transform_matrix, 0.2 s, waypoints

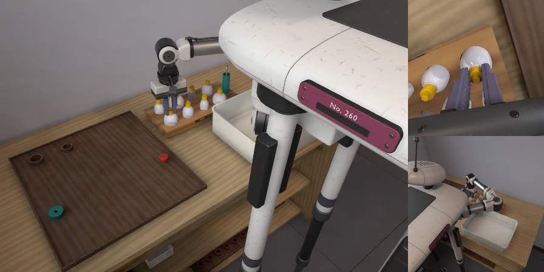R 651 50 846, 1 0 -100, 18 98 0, 17. Base. Camera -170 538 1528, 60 -47 -64, -61 -79 1
matrix: -0.983 0.181 0.008 0.651 0.181 0.984 0.001 0.050 -0.007 0.003 -1.000 0.846; gripper: 0.017
base: 0.000 0.000 0.000

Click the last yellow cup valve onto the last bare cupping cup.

matrix: -0.983 0.181 0.001 0.651 0.181 0.983 0.001 0.050 -0.001 0.001 -1.000 0.843; gripper: 0.008
